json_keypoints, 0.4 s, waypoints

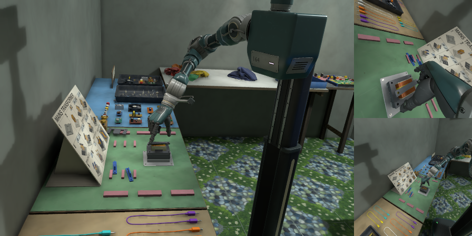R 366 -252 102, 0 0 -100, 93 36 0, 70, tips 15 -12 123, 15 103 125, 6 44 74, -10 40 66, -21 39 59. Base. Camera 897 802 644, -47 -81 -35, -88 48 7
{"arm": {"points": [366.2, -252.2, 221.9, 324.2, -268.1, 101.8, 408.4, -236.0, 102.0], "thumb": [15.3, -12.0, 123.0], "index": [15.1, 102.8, 124.6], "middle": [6.5, 43.6, 74.3], "ring": [-9.8, 40.3, 66.2], "little": [-21.3, 39.4, 59.1]}, "base": [0.0, 0.0, 0.000]}

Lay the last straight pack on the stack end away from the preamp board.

{"arm": {"points": [365.5, -252.8, 227.2, 321.3, -248.1, 107.0, 411.0, -258.5, 107.5], "thumb": [15.3, -11.8, 123.0], "index": [15.1, 105.5, 123.6], "middle": [6.5, 43.8, 73.6], "ring": [-9.9, 39.9, 65.8], "little": [-21.1, 39.4, 59.1]}}
